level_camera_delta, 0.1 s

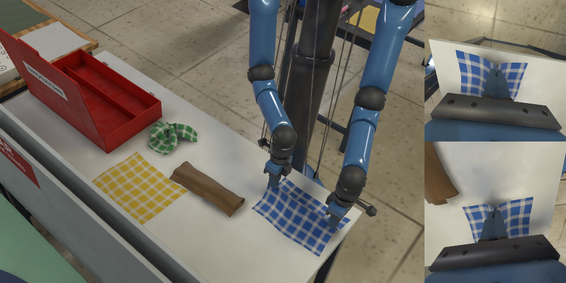R 250 1238 990, -3 100 -4, 67 5 74, 3. L 430 1237 823, -4 100 -4, -67 -5 -74, 3. Base. Camera 1305, 2 72 69, 100 -3 0

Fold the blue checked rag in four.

R496483495498500502502 L497483495497500502503 B500500500
